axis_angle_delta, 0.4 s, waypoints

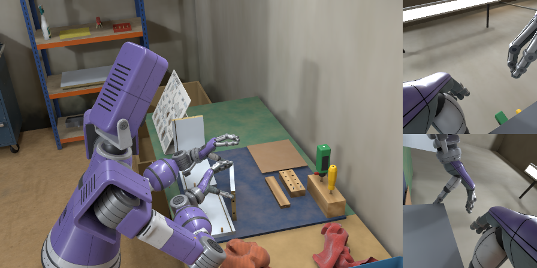R 442 164 1009, 97 4 -24, 13 76 63, 96, tips 15 -15 122, 21 105 124, 3 106 125, -13 107 122. L 496 313 1028, 90 -34 -25, -22 12 -97, 96, tips 13 11 123, 21 -104 125, 4 -106 125, -13 -107 122. Base. Camera 108 -1195 1999, 15 86 -49, 98 -21 -6

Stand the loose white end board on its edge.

right position: 0.0 0.5 0.1; rotation: 0.93 0.12 0.35 1.5; gripper: 9.1; thumb: 1.4 2.4 0.5; index: 0.0 0.1 0.0; middle: 0.0 0.0 0.0; ring: 0.0 0.0 0.0
left position: -0.1 -0.6 0.0; rotation: -0.96 0.19 -0.19 1.7; gripper: 9.6; thumb: 2.4 -0.2 -0.1; index: 0.0 -0.2 -0.1; middle: 0.0 0.0 0.0; ring: 0.0 0.0 0.0
base: 0.0 0.1 0.0
